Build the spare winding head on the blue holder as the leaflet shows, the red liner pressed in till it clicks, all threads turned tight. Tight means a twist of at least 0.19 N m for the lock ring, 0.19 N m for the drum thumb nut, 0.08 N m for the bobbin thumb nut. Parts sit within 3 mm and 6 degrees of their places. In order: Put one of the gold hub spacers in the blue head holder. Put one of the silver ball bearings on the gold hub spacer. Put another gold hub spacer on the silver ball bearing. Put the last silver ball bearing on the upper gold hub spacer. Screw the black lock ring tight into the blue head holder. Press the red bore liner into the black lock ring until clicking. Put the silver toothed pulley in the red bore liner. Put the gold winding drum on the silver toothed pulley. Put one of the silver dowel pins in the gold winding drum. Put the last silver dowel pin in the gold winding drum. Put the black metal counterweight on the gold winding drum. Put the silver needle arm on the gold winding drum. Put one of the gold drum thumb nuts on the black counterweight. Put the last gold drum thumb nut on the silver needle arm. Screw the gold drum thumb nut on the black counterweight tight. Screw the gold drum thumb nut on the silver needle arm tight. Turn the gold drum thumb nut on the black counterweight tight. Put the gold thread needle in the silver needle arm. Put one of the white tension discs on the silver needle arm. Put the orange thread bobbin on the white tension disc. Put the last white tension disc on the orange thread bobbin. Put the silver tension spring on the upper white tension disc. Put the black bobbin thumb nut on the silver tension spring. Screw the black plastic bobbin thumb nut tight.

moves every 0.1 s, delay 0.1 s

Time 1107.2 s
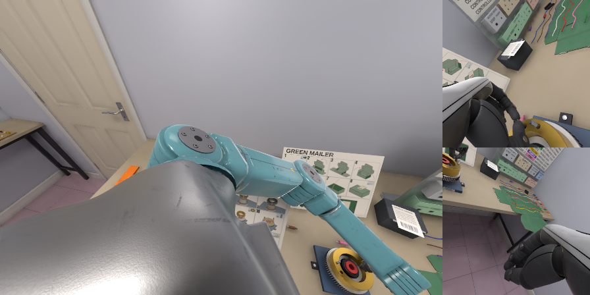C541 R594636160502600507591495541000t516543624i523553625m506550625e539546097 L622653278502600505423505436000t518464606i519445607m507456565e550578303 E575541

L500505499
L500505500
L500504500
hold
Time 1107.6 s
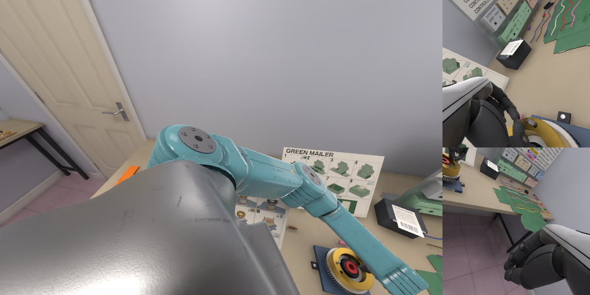C541 R594636160502600507591495541000t516543624i523553625m506550625e539546097 L622655278502600505423505436000t518464606i519445607m507456565e549579302 E575541

L500500500
hold
hold
Lt500499500i500502499
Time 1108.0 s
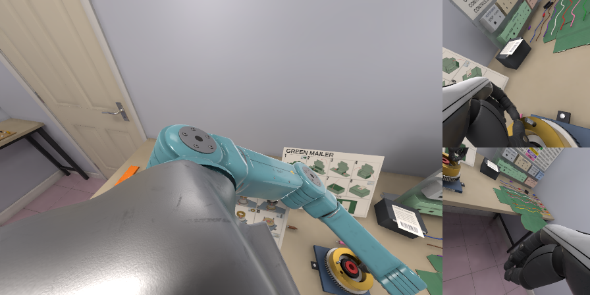C541 R594636160502600507591495541000t516543624i523553625m506550625e539546097 L622655277502600505423505436000t518464606i519445607m507456565e549579302 E575541

Lt500501500i500501500
Li500499500
Lt500502500i500498500
Lt500502501i500497500
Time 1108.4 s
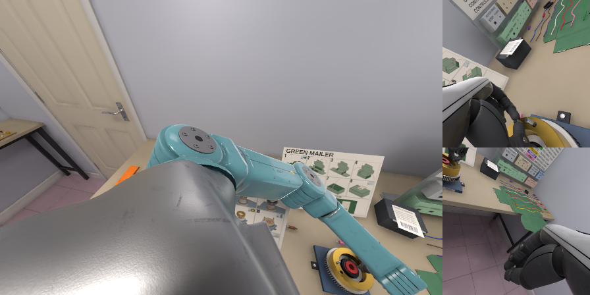C541 R594636160502600507591495541000t516543624i523553625m506550625e539546097 L622655277502600505423505436000t517465606i519445608m507456565e549579302 E575541

Lt500503500i500497500
Lt500504501i499494500m500501504
Lt500502500m500500506
Lt500501500i499496500m500501507
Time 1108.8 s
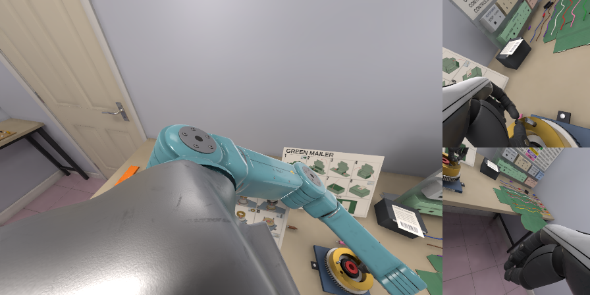C541 R594636160502600507591495541000t516543624i523553625m506550625e539546097 L622655277502600505423505436006t517469607i519440608m507456566e549579302 E575541

Lm500500506
hold
hold
L500499500
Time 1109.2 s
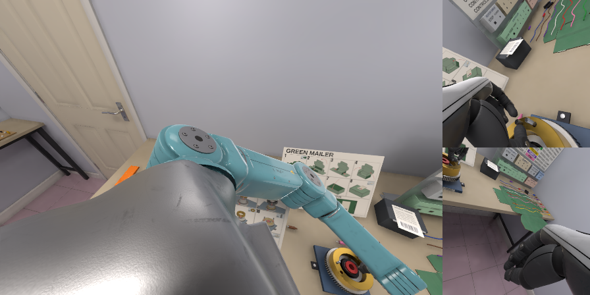C541 R594636160502600507591495541000t516543624i523553625m506550625e539546097 L622655277502600505423505436008t517469607i518437608m507457573e549579302 E575541

L500498500
L500494501
L500490501500501500500
L499484504500504500500t500501500i500498500e501489516
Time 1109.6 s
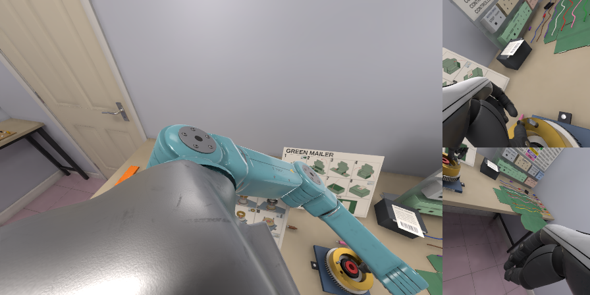C541 R594636160502600507591495541000t516543624i523553625m506550625e539546097 L622653278502600505423505437008t517469607i518437608m507457574e549578304 E575541

L496478510500509500500e499484528
L493475518501516501500i500499500e493481541
L491475525501523502500e486478550
L489475531500528502500e480475554
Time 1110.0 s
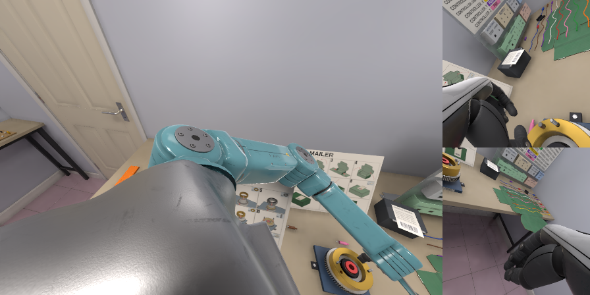C541 R594636160502600507591495541000t516543624i523553625m506550625e539546097 L619643284503600505411505455009t517470607i518435608m507456574e547570319 E575541

L488474534500530502500e475471553
L487473535500531502500
L487473534500532502500
L487474535500533502500
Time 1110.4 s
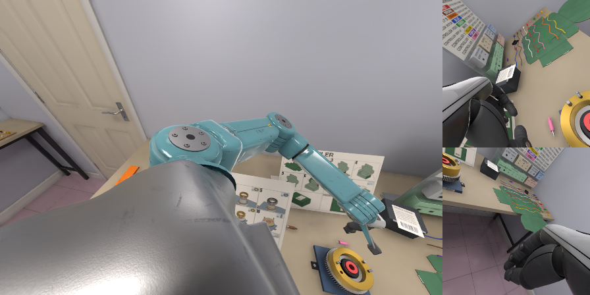C541 R594636160502600507591495541000t516543624i523553625m506550625e539546097 L614632299503600505400503498009t517470607i518436608m507456574e536558340 E575541

L487475535499533503500e477461527
L487476533499530502500e483461519
L488479531500526501500
L486485529500523501500
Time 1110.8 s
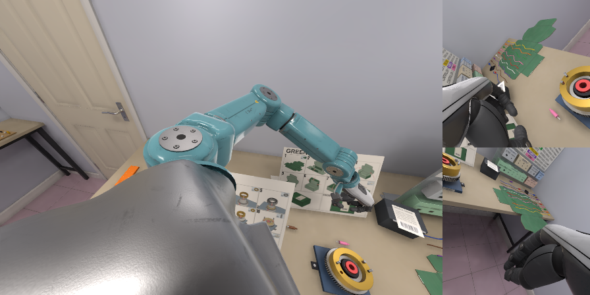C541 R594636160502600507591495541000t516543624i523553625m506550625e539546097 L608622312502600504408500540009t517470607i518436608m507456574e527544349 E575541

L479492528499522501500
L470500527499520501500
L462510526500517501500
L457517524500515501500
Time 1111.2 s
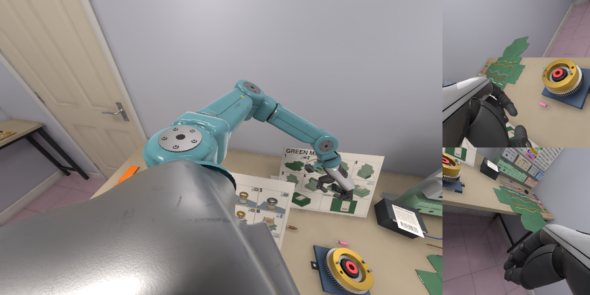C541 R594636160502600507591495541000t516543624i523553625m506550625e539546097 L597622324502600503423499564009t517470607i518436608m507456574e515546355 E575541

L454521523500514501500
L453522523500513501500
L453522523500513500500
L453522523500513500500
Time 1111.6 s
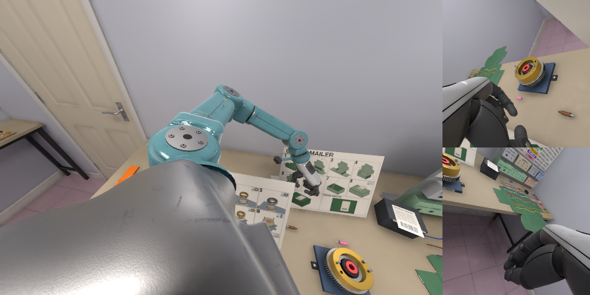C541 R594636160502600507591495541000t516543624i523553625m506550625e539546097 L577631333502600503437499578009t517470607i518436608m507456574e501550359 E575541

L453522523500512501500
L454522523500512501500e480500502
L454522523500513501500
L453521523500513501500
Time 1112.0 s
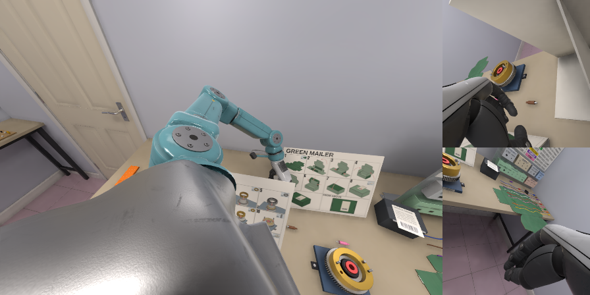C541 R594636160502600507591495541000t516543624i523553625m506550625e539546097 L557640343502600502452499588009t517470607i518436608m507456574e491551360 E575541

L452521521500511501500
L451520518500510501500
L450518515500508501500
L449516512499506500500
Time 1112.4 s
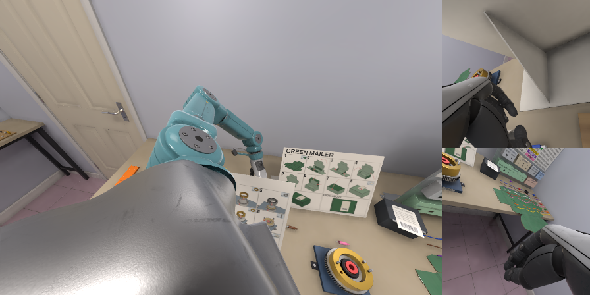C541 R594636160502600507591495541000t516543624i523553625m506550625e539546097 L537649351501600502465499594009t517470607i518436608m507456574e483551360 E575541

L447515510499504500500
L446515508500504501500
L446515508500503501500
L447515508500503501500
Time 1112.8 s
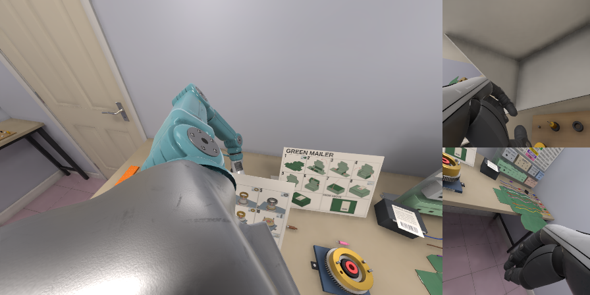C541 R594636160502600507591495541000t516543624i523553625m506550625e539546097 L514655355501600501471500596009t517470607i518436608m507456574e476549359 E575541

L452513507500503501500
L459511506500503500500
L470508504
L481505503500501500500
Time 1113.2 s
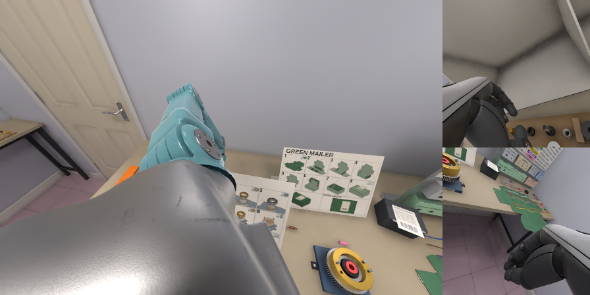C541 R594636160502600507591495541000t516543624i523553625m506550625e539546097 L497660358501600500474500597009t517470607i518436608m507456574e473549359 E575541

L492502501
hold
L500500500
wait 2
L500502500
L500506500499500501500
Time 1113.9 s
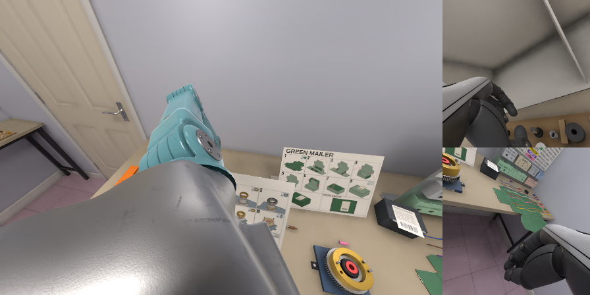C541 R594636160502600507591495541000t516543624i523553625m506550625e539546097 L495660358501600500474500597009t517470607i518436608m507456574e473549359 E575541

L500510500
L501513499
L500515500
L500515500
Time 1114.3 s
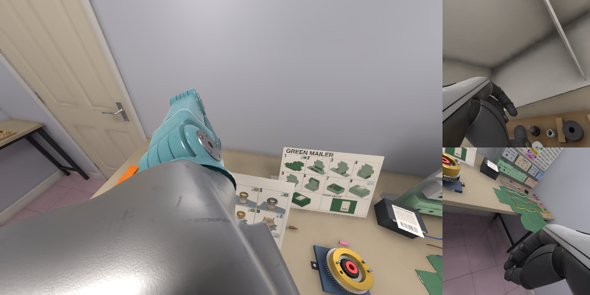C541 R594636160502600507591495541000t516543624i523553625m506550625e539546097 L495665358500600499474501597009t517470607i518436608m507456574e476554359 E575541

L500514500
L500513500t500497500i500503500
L500511500t500498499i500502499
L500507500t500496498i500503498m500500497
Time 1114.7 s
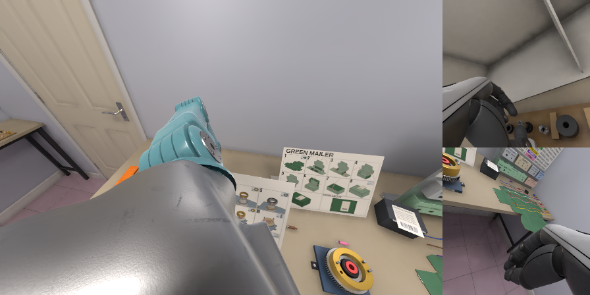C541 R594636160502600507591495541000t516543624i523553625m506550625e539546097 L495670358500600499474501597008t517469607i518437608m507456574e478559357 E575541

L500503500t500501500i500501500m499500501
Lt500499500i500502500m499500500
Lt500499500i500502500m500500497
Lt500499500i500501500m500500501
